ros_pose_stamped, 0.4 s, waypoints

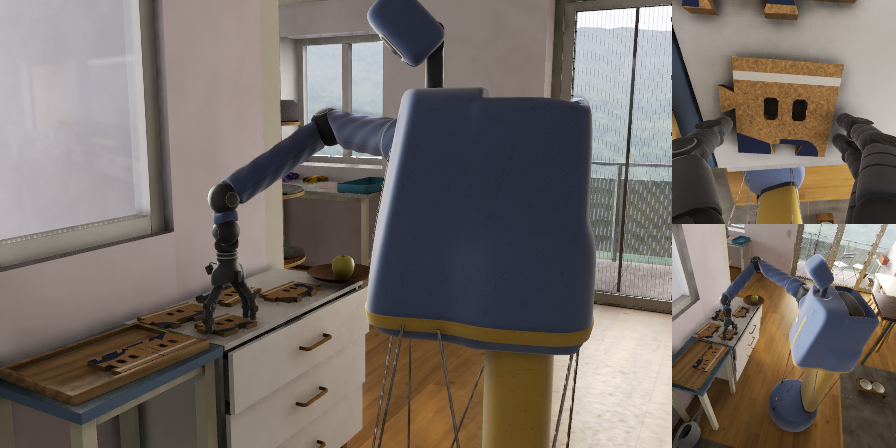R 679 -346 28, -1 0 -100, -41 -91 0, 136, tips 0 -80 176, 15 78 178, -15 78 178. Base. Camera -104 1417 653, 25 -95 -18, -97 -25 -1
pose: {position: {x: 0.6789, y: -0.3464, z: 0.0279}, orientation: {x: 0.978, y: -0.209, z: -0.003, w: 0.002}}
gripper: {position: 0.1361}
thumb: {thumb_x: 0.0000, thumb_y: -0.0803, thumb_z: 0.1763}
index: {index_x: 0.0152, index_y: 0.0782, index_z: 0.1782}
middle: {middle_x: -0.0152, middle_y: 0.0785, middle_z: 0.1778}
base: {forward: 0.0000, left: 0.0000, turn_left: 0.000}

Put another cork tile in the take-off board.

pose: {position: {x: 0.6779, y: -0.3472, z: 0.0222}, orientation: {x: 0.978, y: -0.209, z: -0.002, w: 0.001}}
thumb: {thumb_x: 0.0000, thumb_y: -0.0804, thumb_z: 0.1763}
index: {index_x: 0.0152, index_y: 0.0788, index_z: 0.1781}
middle: {middle_x: -0.0152, middle_y: 0.0785, middle_z: 0.1777}
